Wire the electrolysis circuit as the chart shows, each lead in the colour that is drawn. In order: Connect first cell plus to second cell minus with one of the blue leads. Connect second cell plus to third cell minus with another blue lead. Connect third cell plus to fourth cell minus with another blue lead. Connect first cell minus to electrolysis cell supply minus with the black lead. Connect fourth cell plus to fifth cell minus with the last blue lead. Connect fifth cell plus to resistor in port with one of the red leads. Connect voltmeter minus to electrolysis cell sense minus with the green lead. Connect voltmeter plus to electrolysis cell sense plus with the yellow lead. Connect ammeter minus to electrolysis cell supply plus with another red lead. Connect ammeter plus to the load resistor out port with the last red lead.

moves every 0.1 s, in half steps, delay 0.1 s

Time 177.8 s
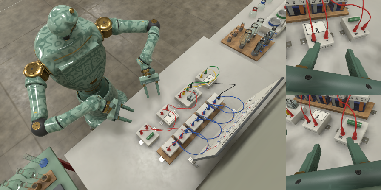C559 R456739360581557487484499401069e348709336 L489739391520558421403498475068e493708504

R454474543500498500500e487426487 L462476549
R464480537e499376491 L469480541
R475488520501500502500e503400498 L481488526
Re500458500
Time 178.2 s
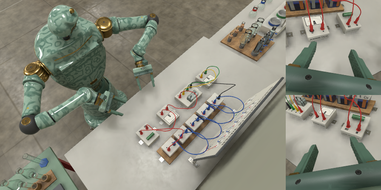C559 R447734369581556487485498401070e345694333 L481734401520558421403498475070e492704513

L499502498501500502500
hold
hold
hold
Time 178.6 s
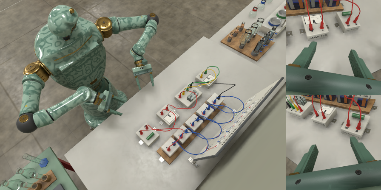C559 R446734369581557487485499401070e345689333 L481734401519558421403498475070e492704514

hold
hold
hold
hold
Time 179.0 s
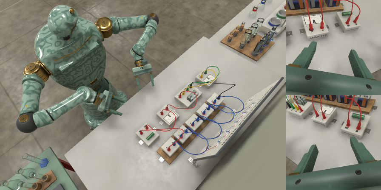C559 R446734369581557487485499401070e345688333 L481734401519558421403498475070e492704514

hold
hold
hold
hold
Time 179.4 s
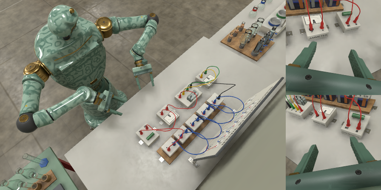C559 R446734369581557487485499401070e345689333 L481734401519558421403498475070e492704514

done
